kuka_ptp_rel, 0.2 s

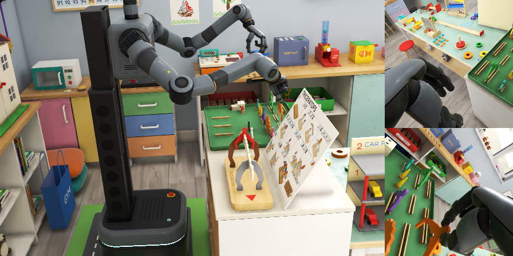R joints 39 46 -28 87 80 -58 -49, 687 -191 156, 31 6 -95, 34 93 17, 1, tips 16 34 123, 24 58 124, 6 44 66, -13 41 58. L joints 39 37 0 91 60 -97 7, 634 275 254, -22 -24 -95, -92 36 12, 42, tips 17 -17 124, 26 -76 125, 6 -76 124, -13 -40 66. Torso joints 635. Base. Camera 343 -1961 814, -2 92 -40, 100 0 -6

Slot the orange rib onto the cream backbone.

R: PTP_REL {A1 -5.46, A2 5.26, A3 2.79, A4 7.93, A5 -4.74, A6 1.93, A7 10.31}
R: GRIP(0.0)
R: SET_thumb({thumb_x 1.1, thumb_y -0.7, thumb_z 0.3})
R: SET_middle({middle_x 0.0, middle_y 0.1, middle_z -2.4})
R: SET_ring({ring_x -0.1, ring_y 0.8, ring_z -1.4})
L: PTP_REL {A1 0.07, A2 0.01, A3 -0.01, A4 -0.29, A5 0.03, A6 0.08, A7 -0.17}
L: GRIP(42.2)
